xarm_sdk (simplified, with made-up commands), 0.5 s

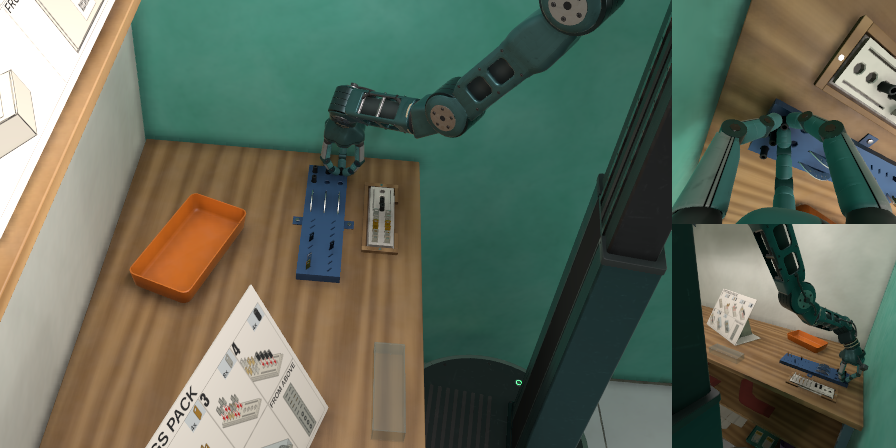R 453 -253 37, 0 0 -100, -13 99 0, 8, tips 0 -12 153, 11 6 153, -11 6 153. Base. Camera 266 1198 1292, 9 -71 -70, -98 -19 6
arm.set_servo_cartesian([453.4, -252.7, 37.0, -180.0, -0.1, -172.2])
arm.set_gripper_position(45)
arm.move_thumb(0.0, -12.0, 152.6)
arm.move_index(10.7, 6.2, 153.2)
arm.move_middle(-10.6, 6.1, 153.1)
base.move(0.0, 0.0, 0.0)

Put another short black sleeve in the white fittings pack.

arm.set_servo_cartesian([444.4, -248.7, 66.7, -180.0, -0.1, -172.3])
arm.set_gripper_position(0)
arm.move_thumb(0.0, -6.1, 148.6)
arm.move_index(2.6, 1.5, 148.1)
arm.move_middle(-2.7, 1.6, 148.0)
